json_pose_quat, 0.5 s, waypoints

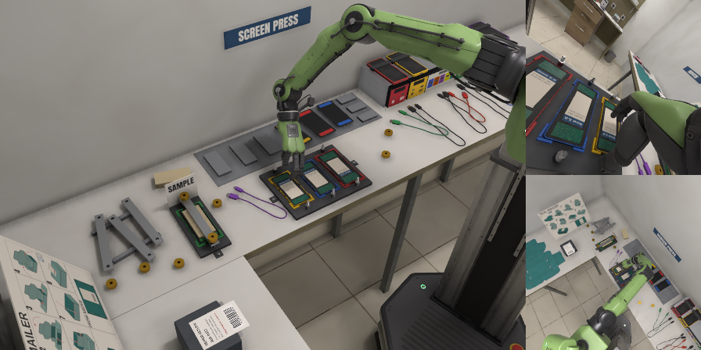R 269 -571 59, 18 -7 -98, 51 86 3, 71, tips 15 4 124, 24 90 126, 6 90 125, -10 40 66. Base. Camera 1130 159 1128, -51 -50 -70, -69 72 -1
{"arm": {"position": [0.269, -0.571, 0.059], "rotation": [0.095, 0.262, 0.960, -0.012], "gripper": 0.071, "thumb": [0.015, 0.004, 0.124], "index": [0.024, 0.090, 0.126], "middle": [0.006, 0.090, 0.125], "ring": [-0.010, 0.040, 0.066]}, "base": [0.000, 0.000, 0.000]}

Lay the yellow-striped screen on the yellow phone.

{"arm": {"position": [0.185, -0.647, 0.047], "rotation": [0.027, 0.533, 0.846, 0.001], "gripper": 0.070, "thumb": [0.015, 0.005, 0.124], "index": [0.024, 0.089, 0.125], "middle": [0.006, 0.089, 0.125]}}
